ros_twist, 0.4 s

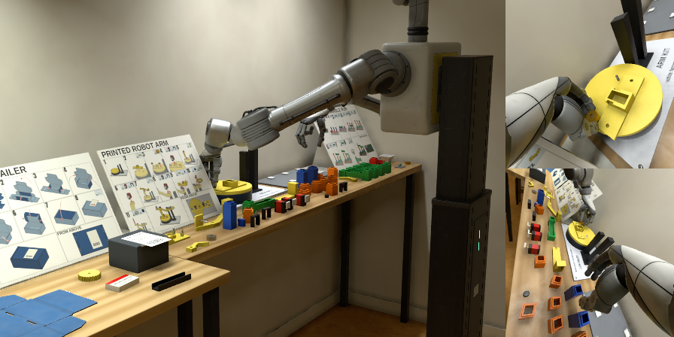R 527 -156 192, 0 0 -100, 67 75 0, 43, tips 14 21 134, 26 80 135, 7 80 135, -11 43 71. L 702 244 87, -1 0 -100, -85 52 0, 22, tips 16 -33 134, 25 -72 135, 7 -71 135, -11 -46 60. Base. Camera -759 2057 604, 57 -80 -20, -82 -58 0

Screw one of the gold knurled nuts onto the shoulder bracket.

right_twist: {linear: {x: -0.001, y: -0.001, z: 0.000}, angular: {x: 0.00, y: 0.00, z: 0.00}}
right_gripper: {position: 0.043}
right_thumb: {thumb_x: 0.000, thumb_y: 0.000, thumb_z: 0.000}
right_index: {index_x: 0.000, index_y: 0.000, index_z: 0.000}
right_middle: {middle_x: 0.000, middle_y: 0.000, middle_z: 0.000}
right_ring: {ring_x: 0.000, ring_y: 0.000, ring_z: 0.000}
left_twist: {linear: {x: 0.000, y: -0.005, z: 0.000}, angular: {x: 0.00, y: 0.00, z: 1.99}}
left_gripper: {position: 0.022}
left_thumb: {thumb_x: 0.000, thumb_y: 0.000, thumb_z: 0.000}
left_index: {index_x: 0.000, index_y: 0.000, index_z: 0.000}
left_middle: {middle_x: 0.000, middle_y: 0.000, middle_z: 0.000}
left_ring: {ring_x: 0.000, ring_y: 0.000, ring_z: 0.000}
cmd_vel: {linear: {x: 0.000, y: 0.000}, angular: {z: 0.000}}
